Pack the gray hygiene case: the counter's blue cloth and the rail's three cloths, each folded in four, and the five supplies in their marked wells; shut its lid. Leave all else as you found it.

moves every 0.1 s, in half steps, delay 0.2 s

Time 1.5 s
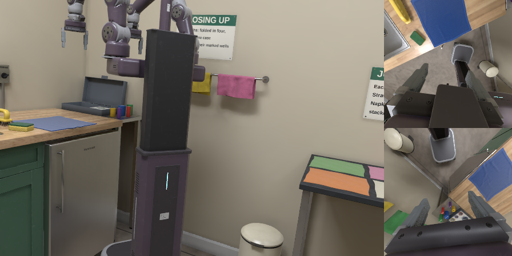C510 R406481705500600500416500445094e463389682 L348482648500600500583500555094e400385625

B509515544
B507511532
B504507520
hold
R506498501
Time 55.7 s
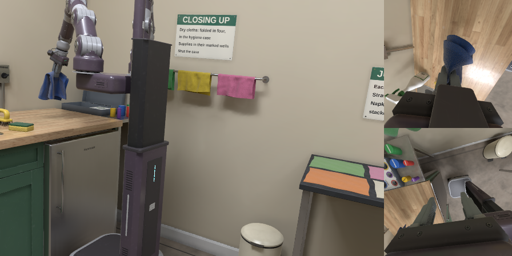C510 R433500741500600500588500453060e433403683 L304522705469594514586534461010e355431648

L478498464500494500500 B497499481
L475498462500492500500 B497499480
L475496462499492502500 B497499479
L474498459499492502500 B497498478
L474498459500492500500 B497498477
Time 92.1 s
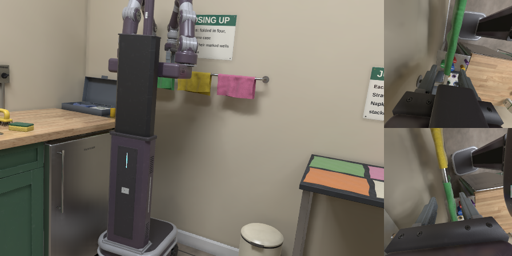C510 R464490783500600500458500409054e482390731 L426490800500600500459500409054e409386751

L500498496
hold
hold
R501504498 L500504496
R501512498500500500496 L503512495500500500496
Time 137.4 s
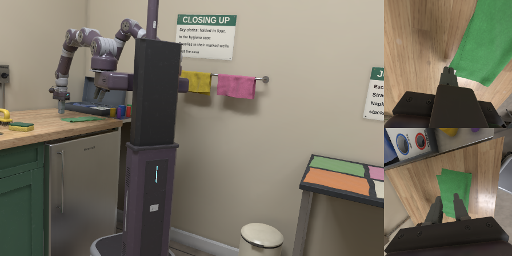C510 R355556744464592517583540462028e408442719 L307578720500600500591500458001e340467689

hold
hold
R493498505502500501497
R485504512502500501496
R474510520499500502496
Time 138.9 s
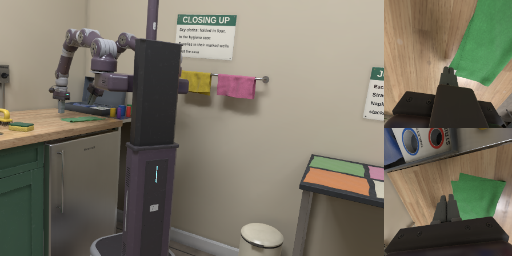C510 R339568759462591517583542463006e403464726 L307578720500600500591500458001e340467689

R487540520
R492536516
R494526511
R499512506
hold
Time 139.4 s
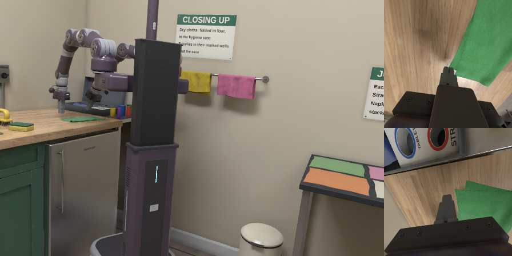C510 R335578764462591517583542463000e402478728 L307578720500600500591500458001e340467689

hold
hold
R505502498 L504502500
R506504497 L508506502
R510508494 L509512505
R511508492 L509516505
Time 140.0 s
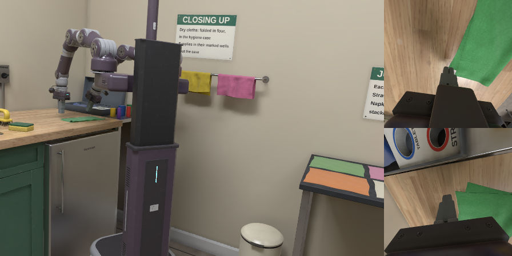C510 R335579764462591518583542463000e402479728 L308578720500600500591500459001e340467689

R510512494 L507518504
R507514495 L508518502
R506518497 L504518500
R505516498 L503518499
R504514500 L503514499
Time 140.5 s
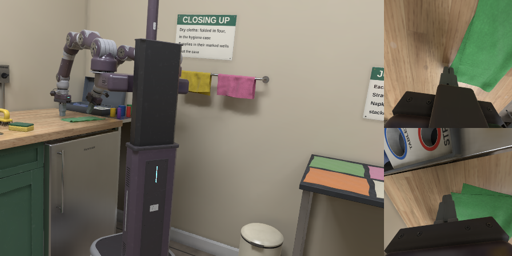C510 R337582763462591518583542463000e402481728 L309583721500600500591500459001e340472690

R503510499 L503510499
hold
R503500499
hold
hold
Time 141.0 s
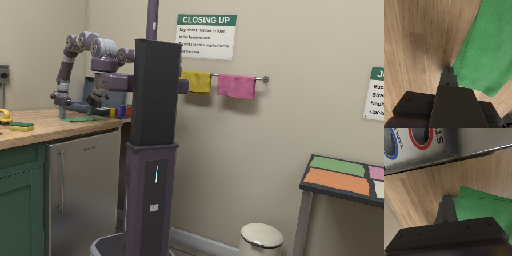C510 R337586762462591518583542463000e402483728 L309586721500600500591500458001e340474690

R503498499 L504500500
R503500499
L503502499
hold
L503500499500500500497
hold
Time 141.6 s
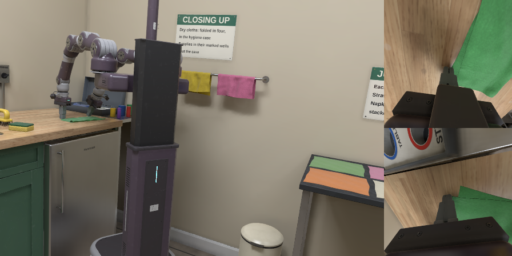C510 R337586762462591518583542463000e402484728 L309586721500600500591500458001e340474690

R503498499
hold
hold
R503500499
R503502499
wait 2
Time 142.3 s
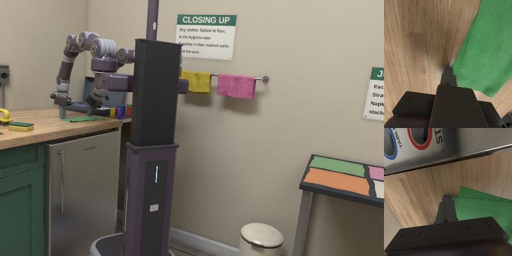C510 R337586762462591518583542463000e402484728 L309586721500600500591500458000e340474690

hold
R503500499 L503502499
L503504499
hold
R503502499
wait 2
R504500502 L502504496
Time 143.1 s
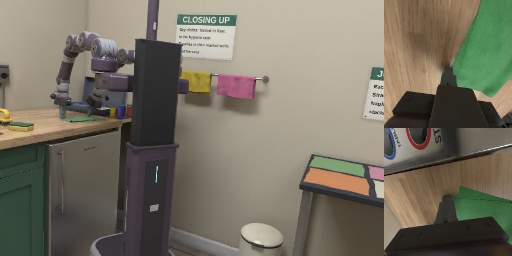C510 R337587762461591518583542463000e402485728 L309586721500600500591500458000e340475690

R505500503 L499504493
R505500503 L498504490
R505500503 L498504490
R507500504 L498504490
R507500504 L497504489
R507500504 L497504489
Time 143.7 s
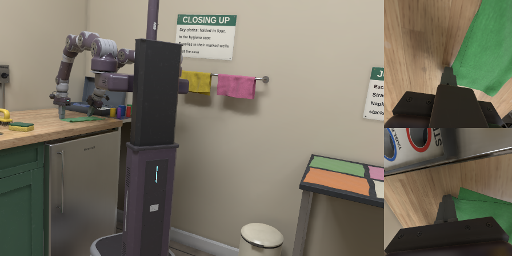C510 R338587763461591518583542463000e402484728 L308586720500600500591500458000e339474690

R505500503 L498504490
L500504491
hold
hold
hold
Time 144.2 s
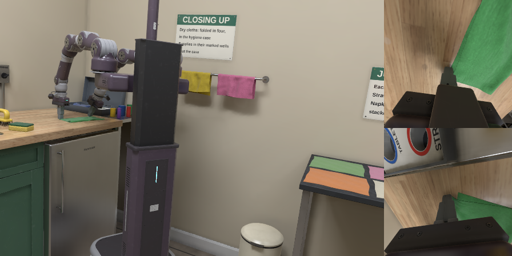C510 R338587764461591518583542463000e402484729 L307586718500600500591500458000e338474689

R503480499 L504486497
R504460500500500500506 L504468497500498500510
R507438499498502499500 L503454499500492500508
R519428494496504495506 L507452499500486500510
R535426489495506493500 L513454500499480502500
R551432484495506493504 L517460502499478502512
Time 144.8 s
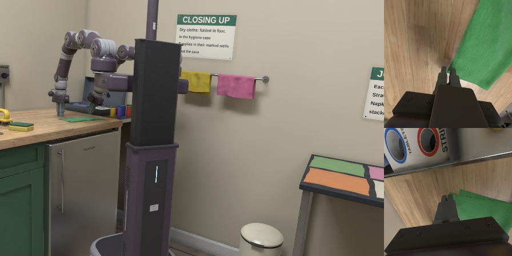C510 R339578764462591517583542462006e403473729 L307580718500600500592500462006e339467688

R567438480493508492500 L521466504498476499500
R579442478493508492504 L525468504498476499508
R590446475493506492500 L529472506500476500500
R598448472494506490503 L530474507500476500507
R601448471492506489500 L531480505500476500500
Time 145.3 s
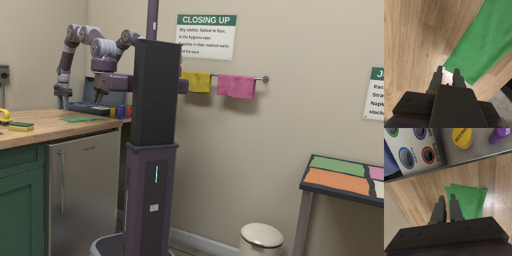C510 R354561759469594515582535455014e409449727 L312571719500600500598500482027e343458689

R600448473491506491504 L529484504500476500506
R596450476493506492500 L529490506500476500500
R592452478494508490503 L527494505500476500505
R589452481494508490500 L524496506500478500500
R585450483493508492500 L521496507500478500504
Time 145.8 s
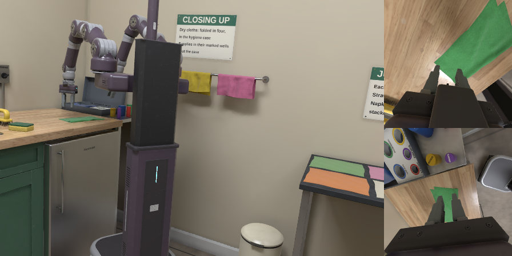C510 R378548753476596511582526449024e422430725 L319567721500600500600500504045e347454690

R585448488495508493500 L522498505500478500500
R586450491495508493505 L522498505500480500505
R587450493495508493500 L522498505501480498500
R586450495495508493503 L521498507501480498504
R587452493496508491500 L521498507500480500500
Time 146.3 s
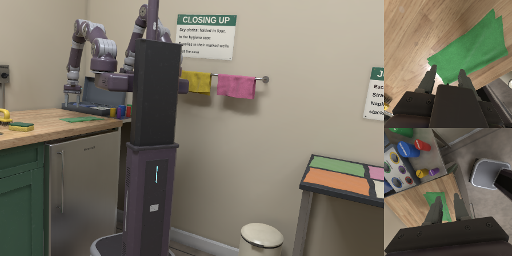C510 R399535749482598508579519442029e437417720 L324567723500600499597500523054e350453692

R589454494496510491503 L521498507500478500504
R590454497497510494500 L521498507500478500500
R590456497497508494503 L520498506500480500505
R589458494496508491500e558480462 L518498505500480500500
R590460492496508491503e553484460 L518498505502480501503
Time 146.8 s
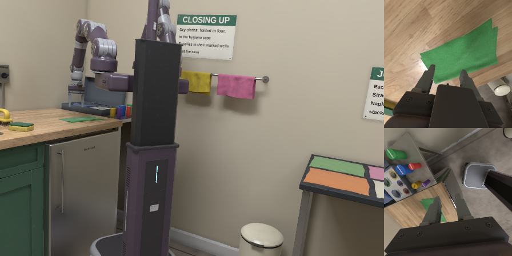C510 R421523748487599506575513435038e455407713 L329567725500600499591500542068e353452693

R590464492495508493500 L516500504502480501500
R590466492497508494500e545486460 L513498505500480500500
R590468491497510494500e540490458 L513500505500480500500
R590468491498510495505e535492455 L513502505500482500500
R591470489498508495500e528494456 L513504505500484500500
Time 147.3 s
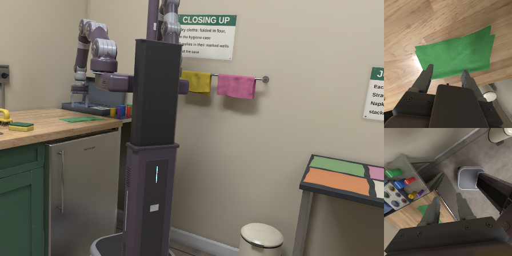C510 R444513746493600503570507429041e468403701 L333567726500600500582500558070e355452695

R591470489498508495503e519498458 L512504504500484500503
R593472490498508495500e512500464 L512506504500482500500
R593474490498508495500e505500469 L512506504500482500500
R594476488497508494500e500500478 L509508505500482500500
R596476489497508494505 L509510505500484500500
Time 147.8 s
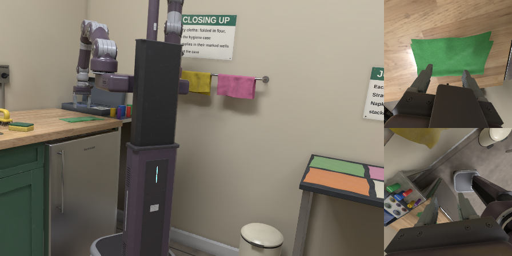C510 R467506744495600502565505424049e472402690 L337569728500600499571500570073e357453696

R596478489498508495500 L509510505502484501500
R594480488498508495500 L507508504502484501500
R578484489498506495500 L506506501500486500500
R558488492498506495500 L504506500500490500500
R532492494 L503504499500494500500
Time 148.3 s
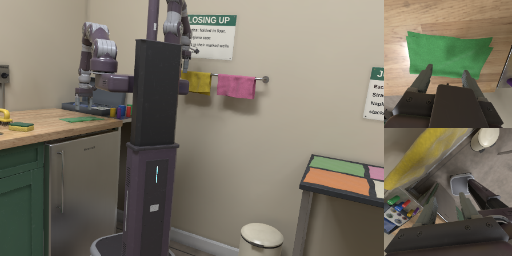C510 R491501741498600501560502420054e472402689 L338571730500600500560500580073e358456698

hold
R504498497
hold
hold
hold
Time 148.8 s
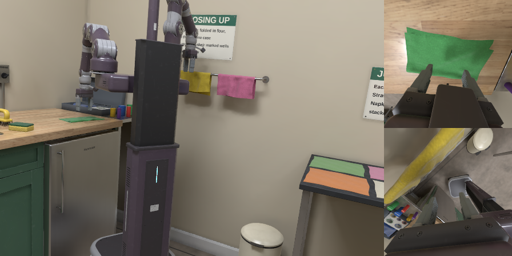C510 R497500741500600500558500419054e472402689 L339572730500600499557500582073e358456698

R500498496 L499498497
hold
L499498497
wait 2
L499504497
L499512497
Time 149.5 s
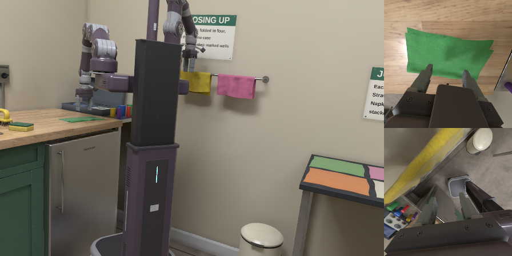C510 R497500741500600500558500419054e472402689 L339572730500600500557500582073e358456698

L499520497
L496526498
L496530498
L496530498
L499524497502498501500
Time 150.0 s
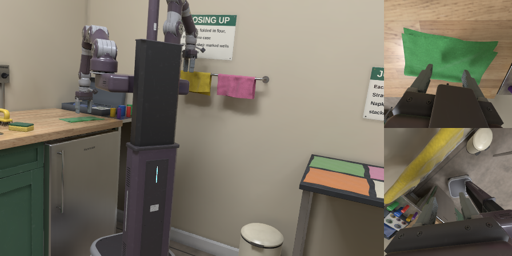C510 R497500741500600500558500419054e472402689 L338578730500600499557501582073e357461699

L499516497
L499508497
hold
hold
hold
